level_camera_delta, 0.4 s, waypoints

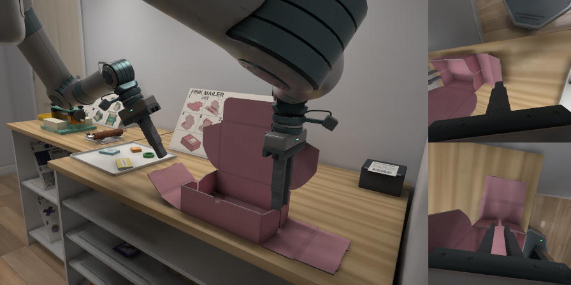R 162 297 606, 0 100 0, -59 0 -81, 25. L -148 263 830, 47 88 -4, -73 41 55, 0. Base. Camera 375, 1 26 97, 100 -4 0

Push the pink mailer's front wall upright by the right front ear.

R500506501500500500501 L503530502493501499500 B500500500
